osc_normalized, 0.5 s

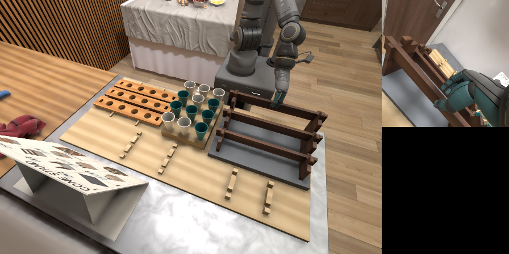R 364 182 172, -1 2 -100, 100 8 -1, 24, tips 13 22 105, 18 59 106, 3 59 106. Base. Camera 955 96 636, -59 -24 -77, -39 92 1

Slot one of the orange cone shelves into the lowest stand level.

[0.154, -0.594, 0.137, 0.002, -0.004, -0.014, -0.74, 0.000, -0.099, 0.002, 0.000, 0.105, 0.002, 0.004, 0.099, 0.001, 0.000, 0.000, 0.000]
